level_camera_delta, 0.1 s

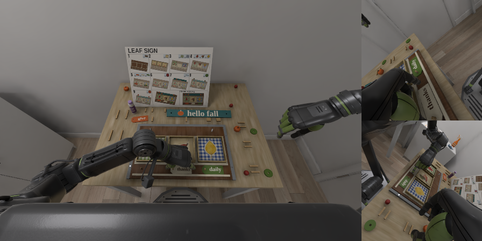R 359 410 217, 0 100 -1, -100 0 1, 18, tips 15 23 124, 16 70 126, 6 43 74, -10 40 66, -21 39 59. L 0 563 152, 1 100 0, -100 1 2, 65, tips 15 7 125, 15 -100 125, 7 -45 62, -10 -43 56, -22 -42 51. Base. Head 0 56. Camera 1407, 0 83 56, 100 0 0

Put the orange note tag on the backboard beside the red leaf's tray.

R500500500500500500501t500500500i500500500m500500500r500500500l501500500 L486481514500510500500t500501500i500499500m500502508r500502505l500502504 B500500500 E501500
